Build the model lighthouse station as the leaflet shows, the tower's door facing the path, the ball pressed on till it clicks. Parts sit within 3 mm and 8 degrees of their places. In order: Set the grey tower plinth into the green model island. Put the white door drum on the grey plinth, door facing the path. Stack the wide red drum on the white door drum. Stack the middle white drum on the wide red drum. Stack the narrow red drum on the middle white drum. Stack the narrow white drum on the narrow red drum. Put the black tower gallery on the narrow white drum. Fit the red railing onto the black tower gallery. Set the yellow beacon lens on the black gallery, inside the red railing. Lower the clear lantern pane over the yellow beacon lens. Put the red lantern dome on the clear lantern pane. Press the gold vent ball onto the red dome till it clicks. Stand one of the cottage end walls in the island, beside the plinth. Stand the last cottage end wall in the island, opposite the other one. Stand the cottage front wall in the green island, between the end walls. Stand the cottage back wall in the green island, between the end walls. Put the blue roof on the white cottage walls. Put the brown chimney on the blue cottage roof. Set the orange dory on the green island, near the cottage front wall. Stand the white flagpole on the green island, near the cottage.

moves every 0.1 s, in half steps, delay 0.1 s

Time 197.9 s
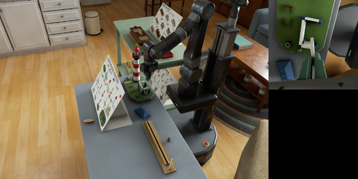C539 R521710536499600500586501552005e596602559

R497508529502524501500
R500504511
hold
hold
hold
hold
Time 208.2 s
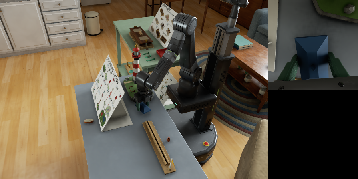C539 R512734496500600499583501556058e567611529

R511420578500516500500
R512428587500518500500
R510438595500518500500
R509456603500518500500
R505476608503516499500
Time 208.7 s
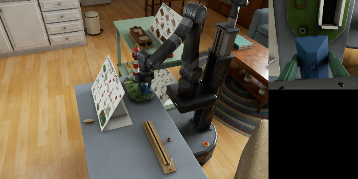C539 R514715519499600498590501543058e583604549

R502504605503516499500
R500528593502516501500
R502540564502510501500
R501538535
R501524513500502500500
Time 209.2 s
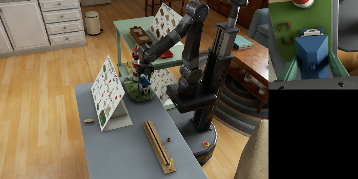C539 R515720541500600499595501532058e587603555

R500508504500502500500
hold
R500498500
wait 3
R501500498
hold
